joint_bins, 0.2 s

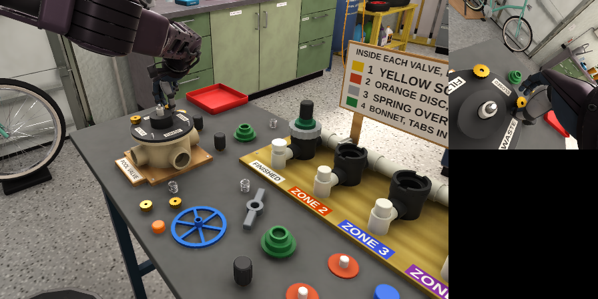R joints 56 49 -78 75 108 -50 -67, 502 -193 116, 1 0 -100, 25 97 0, 36, tips 14 15 105, 20 64 105, 5 64 105, -8 33 55, -18 33 50. Torso joints 820. Base. Camera -16 -810 471, 65 54 -53, 62 -78 -5

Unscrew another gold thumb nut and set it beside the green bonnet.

128 129 129 126 130 126 125 92 128 127 128 128 126 128 128 126 128 128 128 128 128 128 128 128 128 128 128
